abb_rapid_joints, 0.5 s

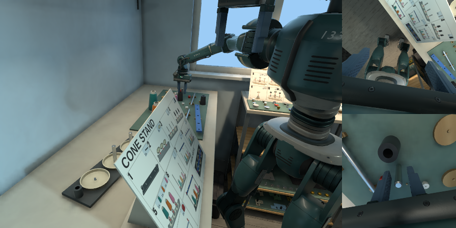R joints 98 116 -123 61 -81 66 -98, 66 -756 875, -2 -1 -100, 67 -74 -1, 32. L joints 127 14 -89 93 -53 97 -98, 352 -9 1257, 0 0 -100, 0 -100 0, 110. Torso joints 456. Base. Camera 689 350 1295, -40 -81 -42, -90 43 3
T_ROB_R: MoveAbsJ [97.9,115.8,-123.3,60.8,-80.9,65.9,-98.2], vmax, fine, tool0;
T_ROB_R: g_MoveTo 31.9;
T_ROB_L: MoveAbsJ [127.0,13.5,-89.0,92.7,-53.4,97.3,-98.1], vmax, fine, tool0;
T_ROB_L: g_MoveTo 110.0;
Set_torso [455.9];
Set_base [0.0,0.0,0.0];

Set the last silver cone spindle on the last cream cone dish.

T_ROB_R: MoveAbsJ [97.6,116.1,-122.9,61.5,-81.3,65.5,-97.8], vmax, fine, tool0;
T_ROB_R: g_MoveTo 0.0;
